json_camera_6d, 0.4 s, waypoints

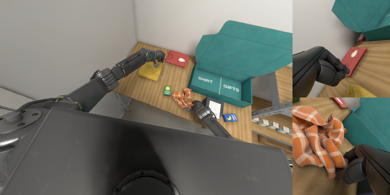R 360 74 762, 1 37 93, 38 -86 34, 0, tips 14 38 101, 18 49 104, 4 48 104, -11 46 102, -23 47 92. L 116 -276 741, 23 20 95, -73 69 3, 0, tips 12 -41 100, 22 -40 105, 4 -43 105, -11 -42 102, -23 -44 92. Base. Camera 1538, 0 -41 -91
{"right": {"position": [0.360, 0.074, 0.762], "rotation": [-0.924, -0.349, 0.155, 0.381, -0.859, 0.341], "gripper": 0.000, "thumb": [0.014, 0.038, 0.101], "index": [0.018, 0.049, 0.104], "middle": [0.004, 0.048, 0.104], "ring": [-0.011, 0.046, 0.102], "little": [-0.023, 0.047, 0.092]}, "left": {"position": [0.116, -0.276, 0.741], "rotation": [0.646, 0.700, -0.306, -0.728, 0.685, 0.032], "gripper": 0.000, "thumb": [0.012, -0.041, 0.100], "index": [0.022, -0.040, 0.105], "middle": [0.004, -0.043, 0.105], "ring": [-0.011, -0.042, 0.102], "little": [-0.023, -0.044, 0.092]}, "base": [0.000, 0.000, 0.000]}

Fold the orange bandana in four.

{"right": {"position": [0.360, 0.070, 0.758], "rotation": [-0.924, -0.349, 0.156, 0.382, -0.860, 0.339], "gripper": 0.000, "thumb": [0.015, 0.048, 0.097], "index": [0.017, 0.040, 0.101], "middle": [0.004, 0.045, 0.103], "ring": [-0.011, 0.044, 0.102], "little": [-0.023, 0.046, 0.092]}, "left": {"position": [0.116, -0.274, 0.741], "rotation": [0.647, 0.696, -0.310, -0.723, 0.690, 0.040], "gripper": 0.000, "thumb": [0.009, -0.040, 0.100], "index": [0.022, -0.041, 0.106], "middle": [0.004, -0.043, 0.105], "ring": [-0.011, -0.042, 0.102], "little": [-0.023, -0.044, 0.092]}, "base": [-0.001, 0.000, -0.001]}
